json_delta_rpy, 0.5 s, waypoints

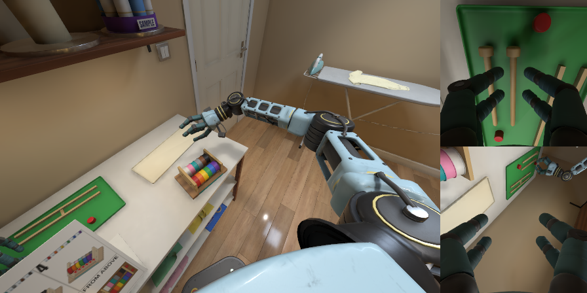R 581 -105 1048, 12 88 -45, -34 46 82, 67, tips 18 -42 131, 19 42 132, -19 41 131, -19 -41 131. L 456 564 843, -1 3 -100, 87 49 0, 26, tips 19 21 131, 19 -21 131, -19 -21 131, -19 21 131. Base. Camera 127 -32 1451, 61 -28 -74, -41 -91 0

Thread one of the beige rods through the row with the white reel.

{"right": {"position": {"x": -0.1, "y": 0.0, "z": 0.0}, "rotation": {"roll": 0.1, "pitch": 0.0, "yaw": 0.0}, "thumb": {"thumb_x": 0.0, "thumb_y": 0.2, "thumb_z": 0.0}, "index": {"index_x": 0.0, "index_y": 0.4, "index_z": 0.0}, "middle": {"middle_x": 0.0, "middle_y": 0.4, "middle_z": 0.0}, "ring": {"ring_x": 0.0, "ring_y": -0.4, "ring_z": 0.0}}, "left": {"position": {"x": -1.2, "y": 0.4, "z": -45.3}, "rotation": {"roll": 0.1, "pitch": 0.0, "yaw": -0.2}, "thumb": {"thumb_x": 0.0, "thumb_y": 0.1, "thumb_z": 0.0}, "index": {"index_x": 0.0, "index_y": -0.3, "index_z": 0.1}, "middle": {"middle_x": 0.0, "middle_y": 0.1, "middle_z": 0.1}, "ring": {"ring_x": 0.0, "ring_y": -0.1, "ring_z": 0.1}}}
